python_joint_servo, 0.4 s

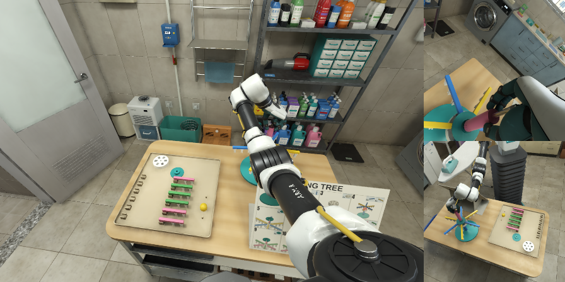R joints 52 27 48 -22 -106 90, 485 -584 297, 0 -1 -100, -47 -88 1, 19, tips 14 29 124, 24 62 125, 6 63 125, -10 43 56, -22 42 51. Torso joints 440. Base. Head -30 42. Camera 65 -46 790, 64 -37 -67, -50 -87 0
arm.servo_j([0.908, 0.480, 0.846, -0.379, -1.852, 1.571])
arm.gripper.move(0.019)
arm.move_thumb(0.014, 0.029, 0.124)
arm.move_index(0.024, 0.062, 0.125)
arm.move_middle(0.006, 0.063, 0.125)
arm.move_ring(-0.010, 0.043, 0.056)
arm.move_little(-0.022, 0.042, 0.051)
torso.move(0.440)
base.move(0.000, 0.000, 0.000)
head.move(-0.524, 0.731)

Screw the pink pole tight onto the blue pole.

arm.servo_j([0.711, 0.550, 1.176, -0.222, -1.772, 1.245])
arm.gripper.move(0.028)
arm.move_thumb(0.014, 0.024, 0.124)
arm.move_index(0.024, 0.066, 0.125)
arm.move_middle(0.006, 0.067, 0.125)
arm.move_ring(-0.011, 0.043, 0.056)
arm.move_little(-0.021, 0.041, 0.052)
